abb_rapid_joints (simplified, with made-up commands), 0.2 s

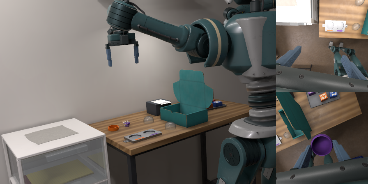R joints 135 41 -118 120 -71 74 -109, 401 -152 353, 20 0 -98, -1 -100 0, 57. L joints 4 112 8 109 115 -94 21, 347 429 385, 0 0 -100, 0 -100 0, 110. Torso joints 488. Base. Camera -882 841 501, 92 -35 -19, -37 -93 -8
T_ROB_R: MoveAbsJ [134.9,40.9,-118.4,120.4,-70.9,73.6,-109.1], v10, fine, tool0;
T_ROB_R: g_MoveTo 57.4;
T_ROB_L: MoveAbsJ [4.2,111.6,8.3,108.8,114.5,-94.5,20.5], v10, fine, tool0;
T_ROB_L: g_MoveTo 110.0;
Set_torso [487.8];
Set_base [0.0,0.0,0.0];

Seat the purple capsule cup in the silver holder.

T_ROB_R: MoveAbsJ [134.9,40.7,-118.3,120.3,-70.8,73.6,-109.0], v200, fine, tool0;
T_ROB_R: g_MoveTo 55.0;
T_ROB_L: MoveAbsJ [4.3,111.5,8.3,108.7,114.5,-94.5,20.4], v150, fine, tool0;
Set_base [9.1,-0.9,3.7];
